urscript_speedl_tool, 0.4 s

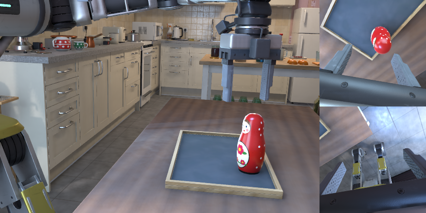R -134 -44 428, 0 100 0, -49 0 -87, 110. L 180 128 668, 0 100 0, 96 0 29, 75. Base. Camera 1104, 1 23 97, 100 -3 0

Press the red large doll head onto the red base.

speedl(in_tool([0.000, 0.000, 0.000, 0.00, 0.00, 0.00]), a=5) # right
rq_move(0) # right
speedl(in_tool([0.001, -0.141, -0.044, 0.00, 0.00, 0.00]), a=5) # left
rq_move(80) # left
set_base([0.000, 0.000, 0.000])
